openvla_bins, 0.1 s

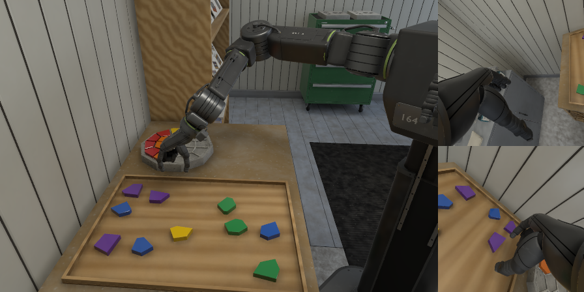R -123 62 831, 1 90 45, -100 -1 6, 34, tips 13 7 105, 12 72 105, 6 36 63, -8 34 56, -18 33 50. L 276 -50 367, 2 86 51, 77 -34 54, 81, tips 13 10 103, 18 -89 104, 3 -90 105, -11 -90 102, -24 -88 86. Base. Camera 586, -1 -86 -51

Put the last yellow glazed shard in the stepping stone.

130 133 120 126 105 113 109 128 128 128 128 128 128 128 128 128 128 128 128 128 128 128 128 128 128 128 128 128 255 128 128 128 128 128 128 128 128 128 128 128 128 128 128 128 128 128 128
